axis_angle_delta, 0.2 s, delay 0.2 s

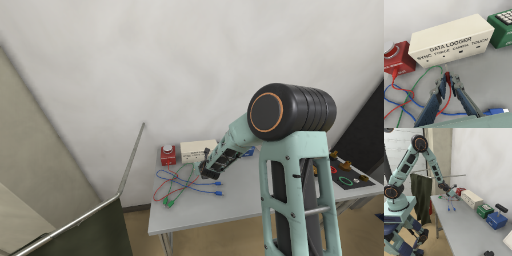R 543 240 61, 65 26 -71, 37 -93 0, 13. Base. Camera 7 156 657, 83 20 -52, 23 -97 0

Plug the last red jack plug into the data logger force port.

position: 2.3 1.1 0.0; rotation: -0.03 -0.84 0.54 0.5; gripper: 0.0
base: 0.0 0.0 0.0
